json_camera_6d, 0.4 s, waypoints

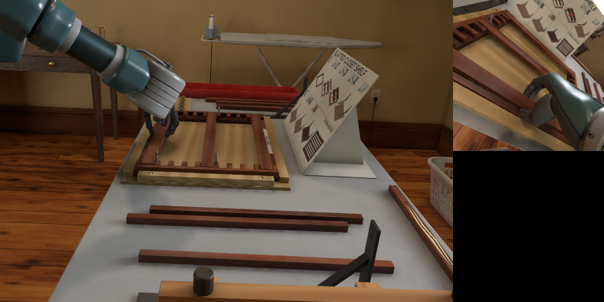R -190 -57 1237, -5 92 38, 100 4 3, 28, tips 15 25 124, 24 68 125, 6 68 125, -10 43 56, -22 42 51. Base. Camera 464, 5 -93 -38
{"arm": {"position": [-0.190, -0.057, 1.237], "rotation": [-0.009, -0.386, 0.923, 0.999, 0.039, 0.026], "gripper": 0.028, "thumb": [0.015, 0.025, 0.124], "index": [0.024, 0.068, 0.125], "middle": [0.006, 0.068, 0.125], "ring": [-0.010, 0.043, 0.056], "little": [-0.022, 0.042, 0.051]}, "base": [0.000, 0.000, 0.000]}

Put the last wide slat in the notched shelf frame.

{"arm": {"position": [-0.190, -0.057, 1.237], "rotation": [-0.010, -0.380, 0.925, 0.999, 0.038, 0.026], "gripper": 0.035, "thumb": [0.015, 0.022, 0.124], "index": [0.024, 0.071, 0.125], "middle": [0.006, 0.071, 0.125], "ring": [-0.010, 0.042, 0.056], "little": [-0.021, 0.042, 0.051]}, "base": [0.000, 0.000, 0.000]}
